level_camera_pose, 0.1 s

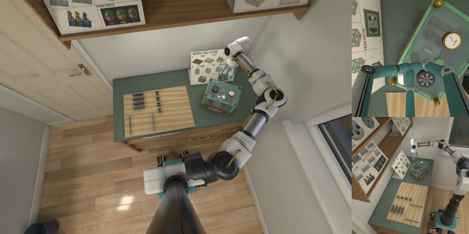R 376 898 673, 0 100 0, -36 0 -93, 0, tips 0 -6 199, 4 2 200, -4 2 200. Base. Camera 1165, 0 93 36, 100 0 0
R594724418500600500464500407000t500500500i500500500m500500500 B500500500

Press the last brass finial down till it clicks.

R612724412500600500464500407000t500503499i494497497m506496497
